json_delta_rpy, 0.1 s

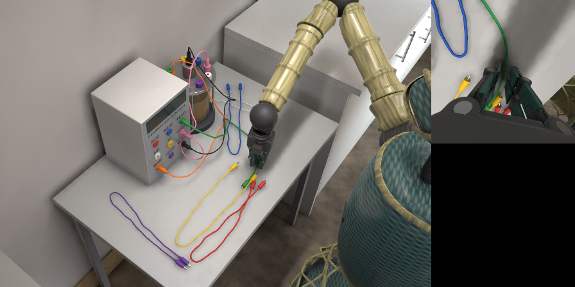R 503 -187 31, 0 -6 -100, -100 5 0, 20. Base. Camera 357 805 1283, 19 -62 -76, -95 -31 2

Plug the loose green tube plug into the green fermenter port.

{"arm": {"position": {"x": 0.2, "y": -0.2, "z": -3.2}, "grip": 0.16}}
